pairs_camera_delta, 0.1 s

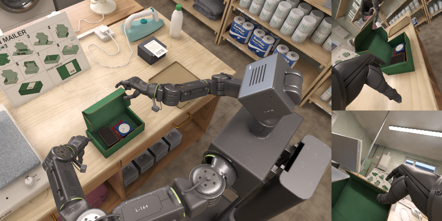R -176 -74 1061, -83 29 47, -50 -76 -42, 28, tips 13 12 104, 13 67 105, 5 37 62, -8 34 55, -18 33 50. L -313 156 1045, -4 44 90, -29 86 -43, 61, tips 13 11 103, 13 -89 104, 5 -37 62, -8 -34 55, -18 -33 50. Base. Camera 1945, 9 -56 -83

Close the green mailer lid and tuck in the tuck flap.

R: position x=-18 y=+11 z=-27 rotation rx=-6.2 ry=+7.2 rz=-7.9 grip=+1 thumb thumb_x=+0 thumb_y=+1 thumb_z=+0 index index_x=+0 index_y=+0 index_z=+0 middle middle_x=+0 middle_y=+0 middle_z=+0 ring ring_x=+0 ring_y=+0 ring_z=+0 little little_x=+0 little_y=+0 little_z=+0 | L: position x=-69 y=-9 z=+9 rotation rx=+3.1 ry=+0.7 rz=-0.1 grip=-1 thumb thumb_x=+0 thumb_y=-1 thumb_z=+0 index index_x=+0 index_y=+0 index_z=+0 middle middle_x=+0 middle_y=+0 middle_z=+0 ring ring_x=+0 ring_y=+0 ring_z=+0 little little_x=+0 little_y=+0 little_z=+0 | base forward=+0 left=+0 turn_left=+0.0
